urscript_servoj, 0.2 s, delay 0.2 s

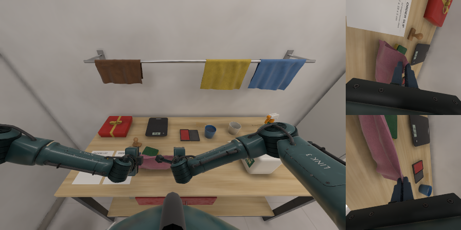R joints 73 17 -114 109 18 -82 22, 449 -26 902, 71 1 -71, 71 0 71, 3. L joints 80 43 -125 120 10 -68 22, 452 175 900, 70 0 -71, 71 -1 70, 8. Torso joints 487. Base. Head 0 38. Camera 116 0 1427, 79 0 -62, 0 -100 0
servoj([1.2708, 0.3052, -1.9977, 1.9085, 0.3189, -1.4263, 0.3853]) # right
rq_move(249) # right
servoj([1.4002, 0.7474, -2.1881, 2.1027, 0.1663, -1.1864, 0.3761]) # left
rq_move(236) # left
set_torso([0.487])
set_base([0.000, 0.000, 0.0000])
set_head([-0.0009, 0.6632])

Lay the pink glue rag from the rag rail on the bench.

servoj([1.2152, 0.2920, -2.0336, 1.9372, 0.2556, -1.4770, 0.4364]) # right
rq_move(246) # right
servoj([1.2935, 0.7667, -2.1638, 2.1367, 0.0730, -1.2479, 0.3871]) # left
rq_move(240) # left
